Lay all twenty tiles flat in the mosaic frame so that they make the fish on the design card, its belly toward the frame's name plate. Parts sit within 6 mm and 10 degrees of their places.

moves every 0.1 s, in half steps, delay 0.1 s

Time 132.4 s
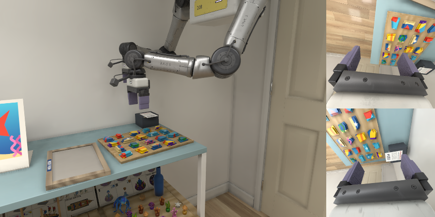C513 R450532555500600500450500587094e503495616 L470545465500600500450500587094e550504450

hold
B500501496
B500504486
B500507472
B500510457
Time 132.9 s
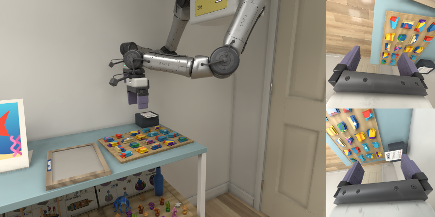C513 R451532557500600500453500588094e505495617 L469545467500600500453500588094e549504450

B500513446
B499516437
B497518430
B497519426
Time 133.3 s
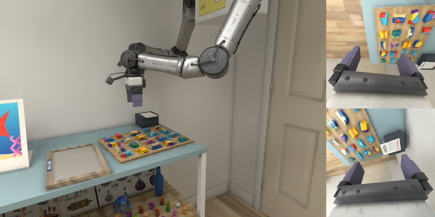C513 R460532569500600500466500594094e523495620 L465545477500600500465500594094e541504449

B496519426
B495517429
B495515434
B495513442
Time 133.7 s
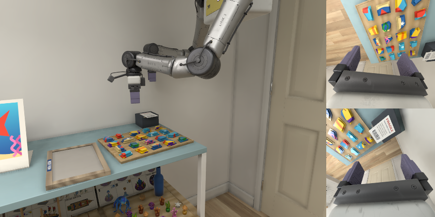C513 R482532586500600500490500599094e552495621 L464546496500600500489500599094e532504449

B495511453
B496508465
B497504479
B499501491
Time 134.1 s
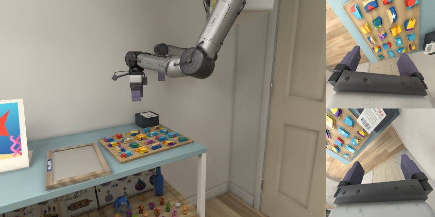C513 R494532593500600500502500600094e571495618 L465546506500600500502500600094e526504452

B500500493
B500500484
B500500472
B500500461
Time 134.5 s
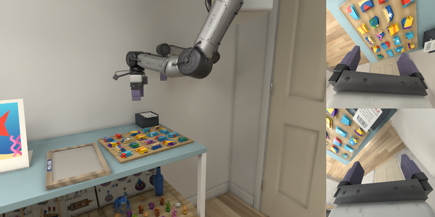C513 R499532597500600500507500600094e576495618 L465545511500600500506500600094e525504453

B500500451
B500500443
B500500436
B500500430
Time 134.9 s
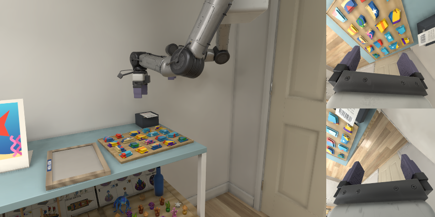C513 R511532606500600500519500598094e592495617 L467545525500600500519500598094e518504461

B500500425
B500500422
B500500420
B500500420
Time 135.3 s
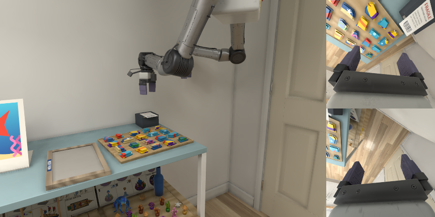C513 R539532620500600500543500590094e617495611 L476545552500600500543500590094e511504475

B500500423
B500500426
B500500430
B500500436
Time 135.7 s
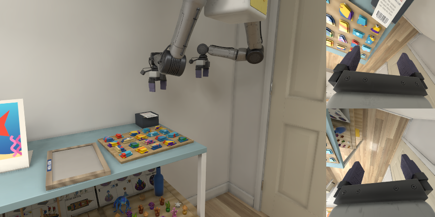C513 R564532625500600500561500580094e641495599 L488545571500600500561500580094e506504492

B500500443
B500500451
B500500461
B500500472
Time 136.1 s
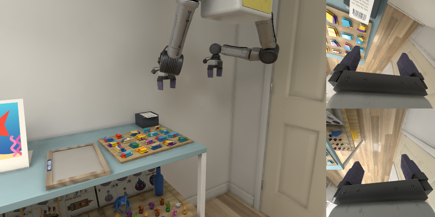C513 R585532625500600500574500568094e657495587 L502545586500600500574500568094e505504504

B500500482
hold
hold
hold
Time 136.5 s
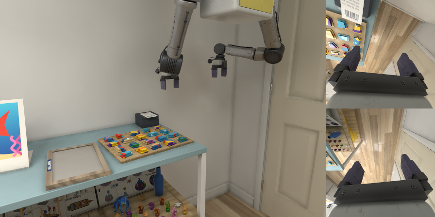C513 R593532625500600500578500563094e662495582 L507545590500600500577500563094e505504509

L490484473500484500460 B500500499
L476468441500468500460
L462474409500452500460
L453486390500438500460
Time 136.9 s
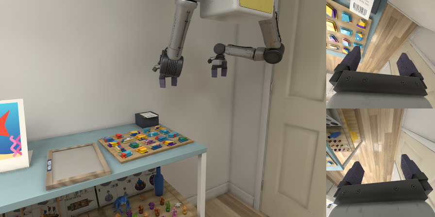C513 R593532625500600500578500563094e662495582 L505542584500600500570500572092e505507503

L449496378498432501464
L446500375498432501500
L446500375500432500500
L449500376499430498500
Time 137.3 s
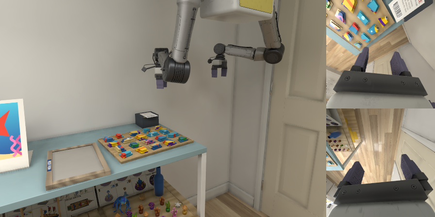C513 R593532625500600500578500563094e662495582 L493540556500600501523500597052e509512481

L448502377497430500500
L448502377498432501500e537496412
L448500377498432501500e538492417
L449500378498434501500
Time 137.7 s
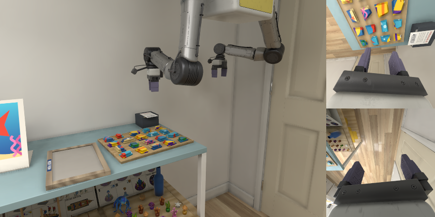C513 R593532625500600500578500563094e662495582 L482540530500600500473500596047e517512461

L460500403500446500500
L470500430500460500500
L484500465498478501500
L496502488
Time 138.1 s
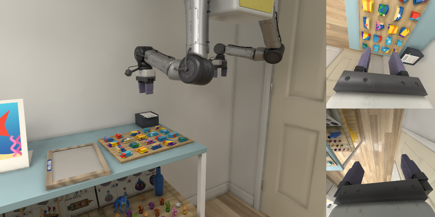C513 R593532624500600500578500563094e662495582 L475540512500600501442500582047e525511450

hold
L500500500500500500500
hold
R500506500 L500504500
R500514500e500514500 L500514500e497514500
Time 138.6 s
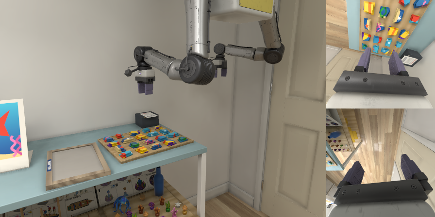C513 R593532625500600500578500563094e662495582 L474540510500600500440500580047e526510449

R500524500e500528500 L500526500e497528500
R500534500e501538502 L500534500e497538500
R500542500e500540500 L500542500e500540500
R500552500e500542497 L500552500e502542499
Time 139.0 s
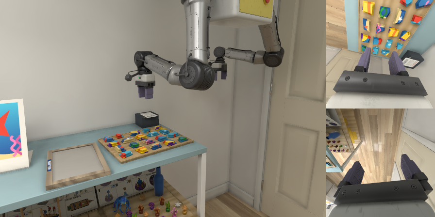C513 R593539625500600500578500563094e662500582 L474546510500600500440500580047e526515449

R500550500e500542497 L500550500e503542500
R500546500e500542497 L500546500e500542500
R500542500e499542498 L500542500e500542500
R499542498e500542500 L500542500e500542500
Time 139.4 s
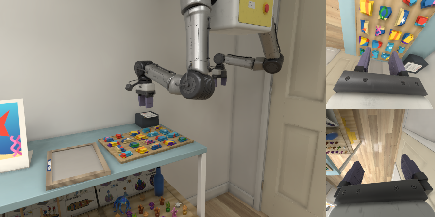C513 R593549625500600500578500563094e662509581 L474557510500600500440500580047e526524449

R500538500e500542500 L500540500e500542500
R500540500e500542500 L500540500e500542500
R500544500e500542500 L500542500e500542500
R500542500e500542500 L500540500e500542500
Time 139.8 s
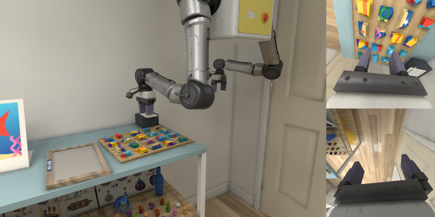C513 R593558625500600500578500563094e662518581 L474566510500600500440500580047e526533449

R500540500e500542500 L500542500e500542500
R500538500e501540502 L500540500e500542500
R500540500e501540502 L500540500e500542500
R500542500e500542500 L500540500e500542500
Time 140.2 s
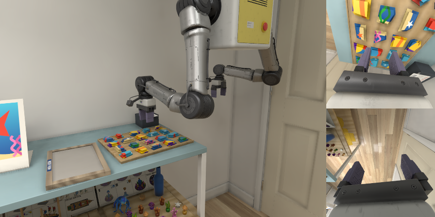C513 R593567625500600500578500563094e662527581 L474575510500600500440500580047e526542449

R500542500e500542500 L500542500e500542500
R500542500e500542500 L500542500e500542500
R500542500e500542500 L500544500e500542500
R500542500e500542500 L500542500e500542500
